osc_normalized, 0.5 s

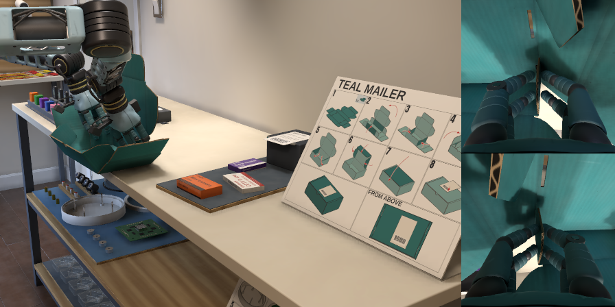R 492 6 870, 39 20 -90, -24 97 11, 0, tips 18 -5 131, 19 9 131, -19 7 130, -19 -6 128. L 459 233 867, 32 -6 -95, -2 100 -7, 9, tips 18 12 131, 19 -13 131, -19 -11 130, -19 12 130. Base. Camera 19 -1390 1275, 46 85 -28, 88 -48 -1

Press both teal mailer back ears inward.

[-0.002, -0.002, 0.000, 0.000, 0.000, 0.000, 1.00, 0.000, 0.000, 0.000, 0.000, 0.000, 0.000, 0.000, 0.000, 0.000, 0.000, 0.000, 0.000, -0.061, 0.024, 0.029, 0.022, 0.156, 0.049, -0.03, 0.000, 0.096, 0.002, 0.000, -0.083, 0.002, 0.000, -0.087, 0.006, 0.000, 0.085, 0.005, 0.000, 0.000, 0.000]
